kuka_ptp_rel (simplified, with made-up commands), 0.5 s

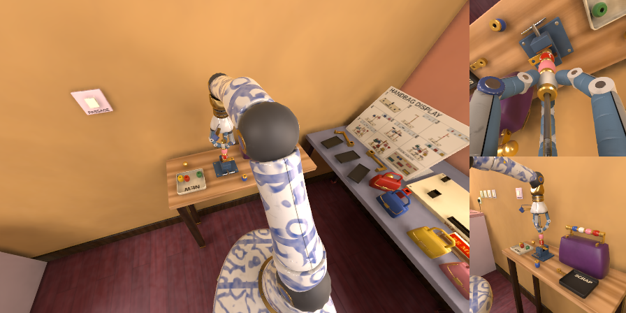R joints -33 28 -16 82 8 70 -31, 530 191 169, 1 1 -100, 68 73 1, 21, tips 0 -19 146, 16 9 146, -15 9 146. Torso joints 453. Camera 18 150 674, 66 -1 -76, -1 -100 0

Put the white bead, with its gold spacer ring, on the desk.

PTP_REL {A1 0.42, A2 -1.52, A3 0.11, A4 -6.22, A5 -0.75, A6 7.60, A7 0.70}
GRIP(6.5)
